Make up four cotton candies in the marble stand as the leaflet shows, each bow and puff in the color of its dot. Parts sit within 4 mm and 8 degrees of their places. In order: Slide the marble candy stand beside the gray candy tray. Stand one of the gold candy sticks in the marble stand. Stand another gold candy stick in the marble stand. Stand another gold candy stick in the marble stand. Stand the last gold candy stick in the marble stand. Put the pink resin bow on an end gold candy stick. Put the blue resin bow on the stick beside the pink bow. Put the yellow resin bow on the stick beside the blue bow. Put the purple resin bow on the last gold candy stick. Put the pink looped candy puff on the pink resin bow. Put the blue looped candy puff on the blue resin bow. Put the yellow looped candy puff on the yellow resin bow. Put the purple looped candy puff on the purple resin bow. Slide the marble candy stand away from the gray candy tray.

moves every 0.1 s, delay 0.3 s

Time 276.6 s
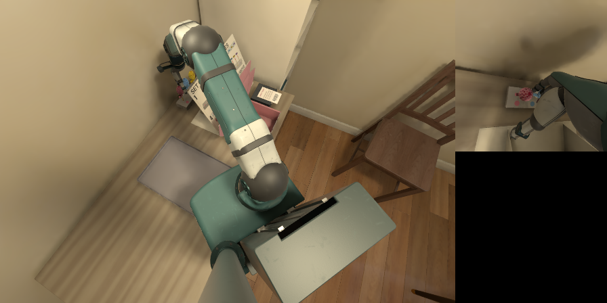C566 R442680420520591465455541579062t515494624i515599625m506544574e486575351 E470566

hold
R500500502
R500500503
R500500504
R500499504
hold
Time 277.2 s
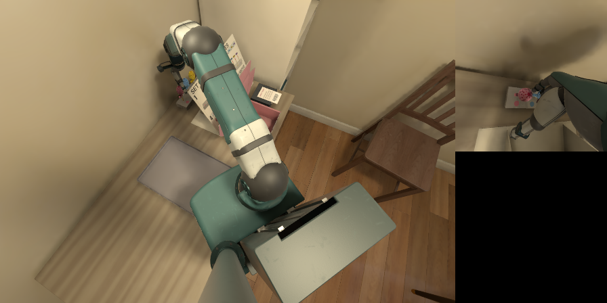C566 R442680421520591465455541579062t515494624i515599625m506544574e486575352 E470566

R500500501
hold
hold
R498495501
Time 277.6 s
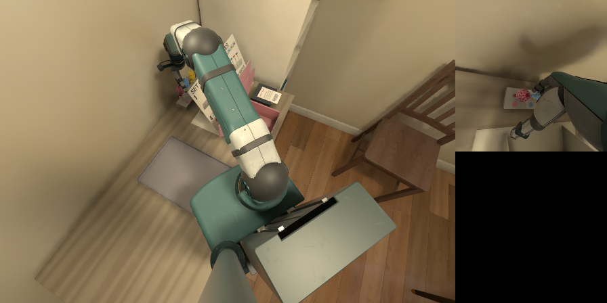C566 R442679422520591465455541579062t515494624i515599625m506544574e486577352 E470566

R496489502
R496487502500499500500
R499487503501497500500
R508483505504492500500
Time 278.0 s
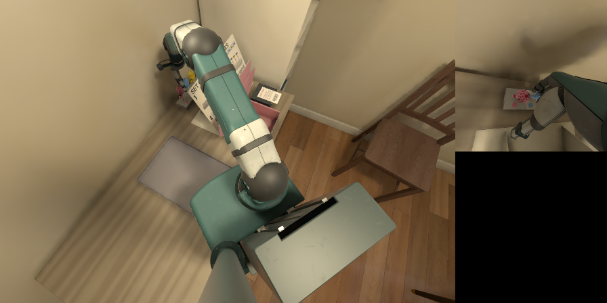C566 R441678423520591465455541579062t515494624i515599625m506544574e486577352 E470566

R517479507507486499500
R524476509509481498500
R526476511511479497500
R523477516512477495500
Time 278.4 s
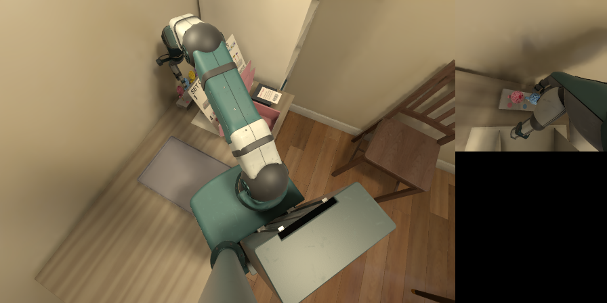C566 R443671424524593470448538577062t515494624i515599625m506544574e487573351 E470566

R520478520512477494500
R515479526512477493500
R511480530512478493500
R508480533513478492500
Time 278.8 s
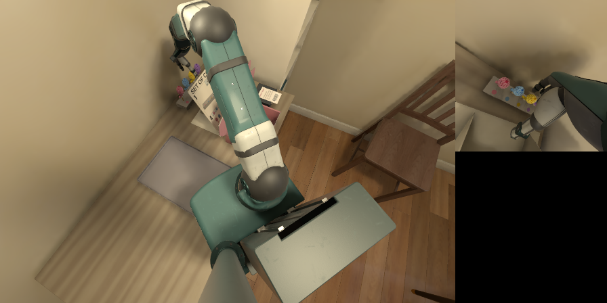C566 R454661432534594496427529562062t515494624i515599625m506544574e493564348 E470566

R507480534514478492500
R507482533514480491500
R508483531514482491500
R507486525513485492500
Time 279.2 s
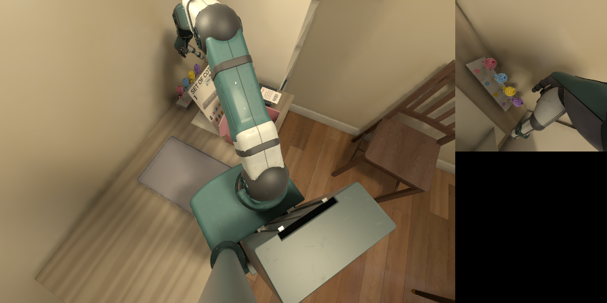C566 R458652446541587527413528540062t515494624i515599625m506544574e495563348 E470566

R506489519510489494500
R504494510506494497500
R502498503502498499500
hold
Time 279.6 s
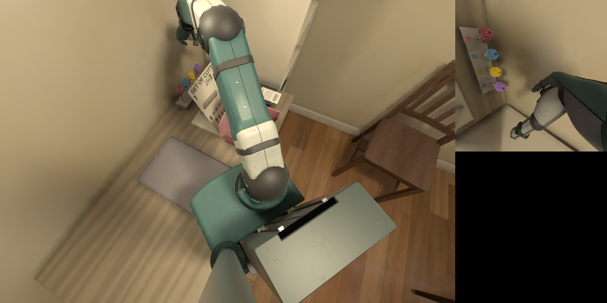C566 R460645459540575553409533523062t515494624i515599625m506544574e497565350 E470566

hold
R495503492499496497500t500507500i500494500
R489507482498490494500t500513500i500488500
R483512473498485491500t500512500i500488500
R478518469497481488500t500511500i500489500
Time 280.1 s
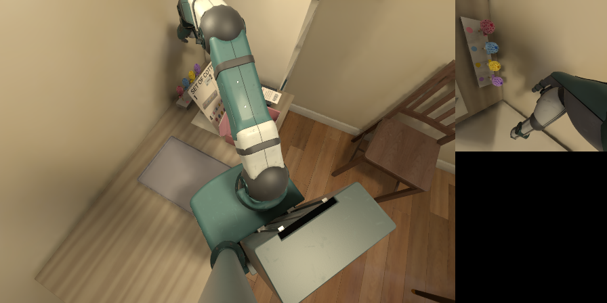C566 R461643461540572557408534521062t515494624i515599625m506544574e497565351 E470566

R474523468496478487500t500511500i500489500
R471527467496477487500t500504500i500497500
R471530467496476487500t500503500i500497500
R471532469497476488500t500502500i500497500
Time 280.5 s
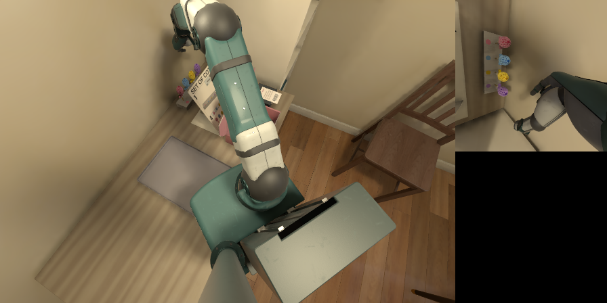C566 R454648451537568563412547501043t515507624i515586625m506544574e494562347 E470566

R472534470497476488500t500503500
R472534471496476488500t501500500i500499500
R473535470496476489500t501505499i501495499m500500499
R475536471497475490500t500499500i500499500m500500501
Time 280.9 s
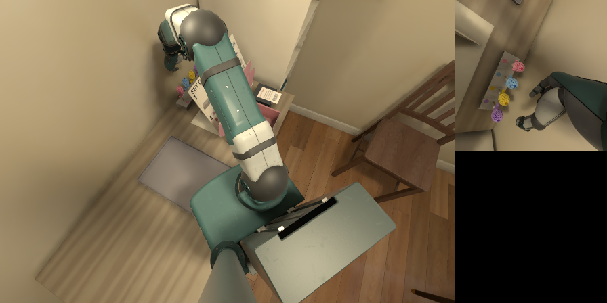C566 R442661437525566571428562469034t515513624i515580626m506544574e487564345 E470566

R478536470497475490500t500504500i501495500m500500499
R481536469497475491500t499500500i499502500m500500501
R487536468498475491500i500502500
R495535467498476492500
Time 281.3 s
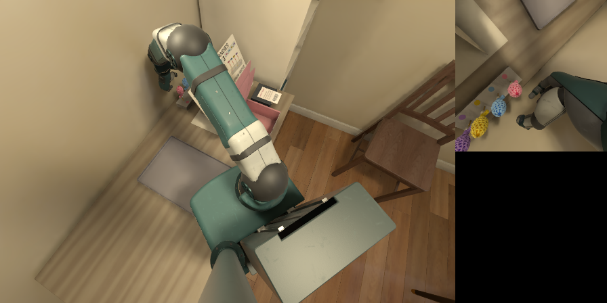C566 R430677425509566574456570443028t516517624i515576625m506544574e479571345 E470566

R508528468499479494500i500501500
R520521472501484496500
R528513482502490499500
R529507495502496500500
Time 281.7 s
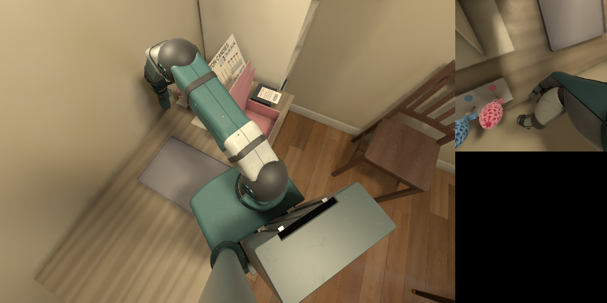C566 R424693411490569572490571431029t515517624i515577625m506544575e472577343 E470566

R521504507501500500500
R513503516500503500500
R508503518
R506502515500503500500
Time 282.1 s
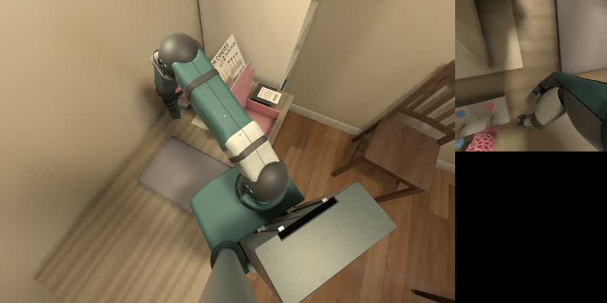C566 R434699403480567571504573432029t515517624i515577625m506544575e475573343 E470566

R506501512
R505501509500502500500
R502501506
hold
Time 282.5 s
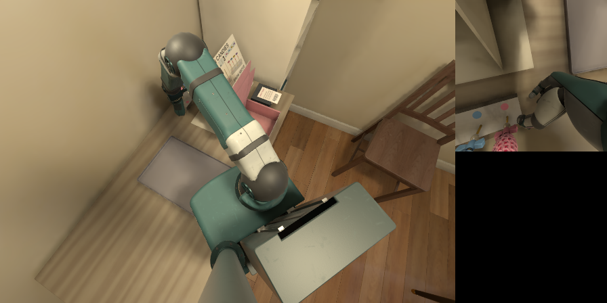C566 R438700409483567572502573432029t515517624i515577625m506544575e477575346 E470566

hold
hold
R498497494500499500500
R496495489500498500500
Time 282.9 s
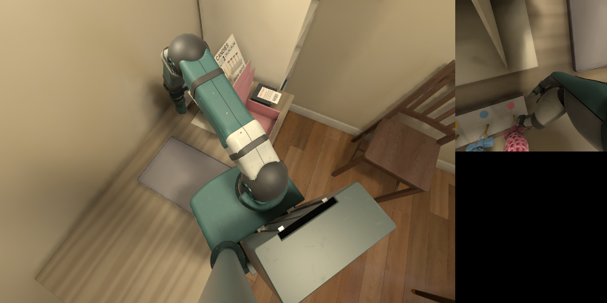C566 R440701412484567572501573432029t515517624i515577625m506544575e478577347 E470566

R494494487500498500500
R490492489499498500500
R481486498497500499500
R472477510496503498500
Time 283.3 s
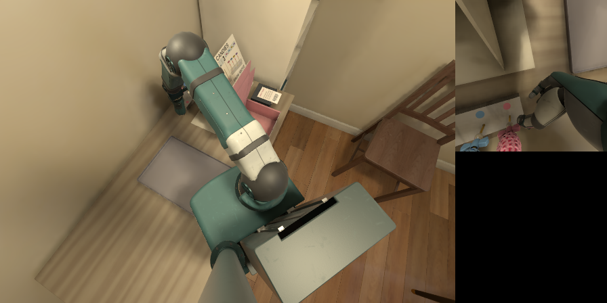C566 R438699409483567572502573432029t515517624i515577625m506544575e477575346 E470566

R472470521497506500500
R479466529500508502500
R494463537504510505500
R507462541507511507500
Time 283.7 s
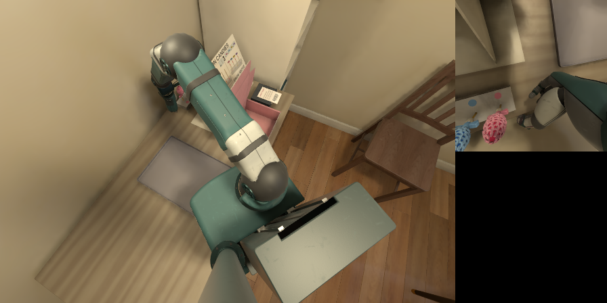C566 R429692410485570570501571429029t515517624i515577625m506544575e475574344 E470566

R518463542510511509500
R525465542512511510500
R530468540514510510500
R532470540515508510500
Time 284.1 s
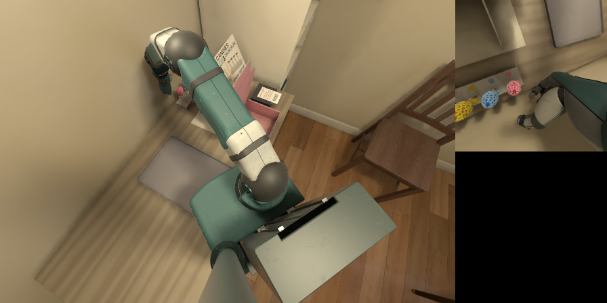C566 R428675426491564576485575435029t515517624i515577625m506544575e477574345 E470566

R532472541516507509500
R531474542517506508500
R530476543519504506500
R529478543520502505500
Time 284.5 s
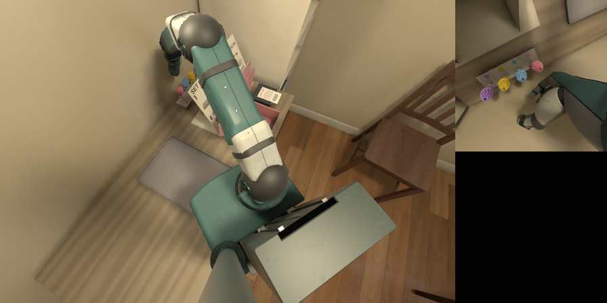C566 R441661445494546589465582455029t515517624i515577625m506544575e487566347 E470566

R525481543521500503500
R519485542521499501500
R513490536518498499500
R508494527514498498500
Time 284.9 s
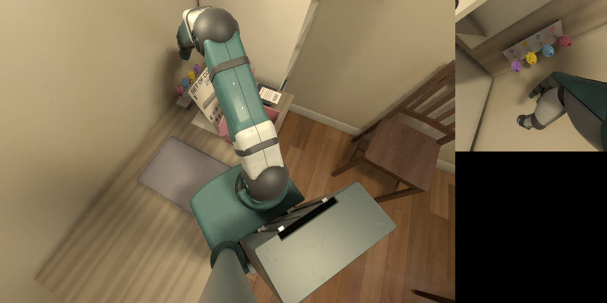C566 R453649464496519598455587481029t515517624i515577625m506544575e494565350 E470566

R504497514
R501499504
R500500500501500500500
hold
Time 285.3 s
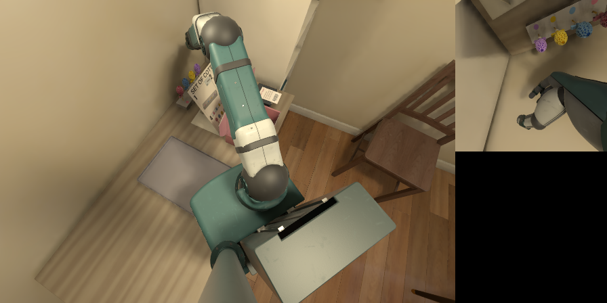C566 R458644478494496600456590501029t515517624i515577625m506544575e497572355 E470566

hold
hold
hold
hold
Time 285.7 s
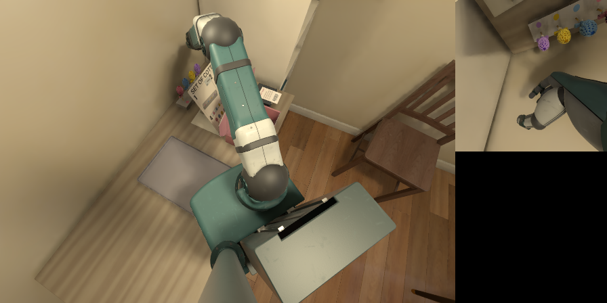C566 R458644479494495600456590502029t515517624i515577625m506544575e497573355 E470566

hold
hold
hold
hold
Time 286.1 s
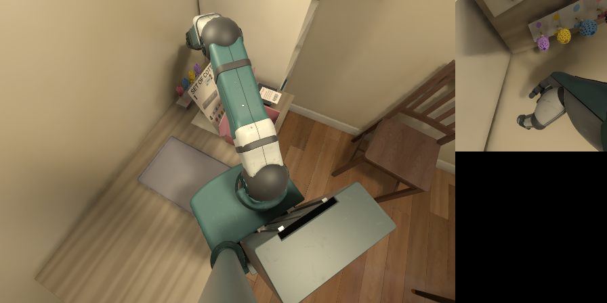C566 R458644478494495600456590502029t515517624i515577625m506544575e497573355 E470566

hold
hold
hold
hold
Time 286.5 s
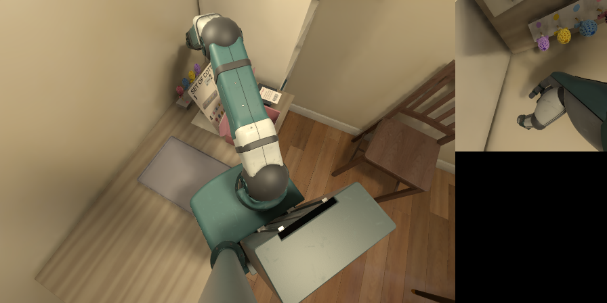C566 R458644478494495600456590502029t515517624i515577625m506544575e497573355 E470566

done
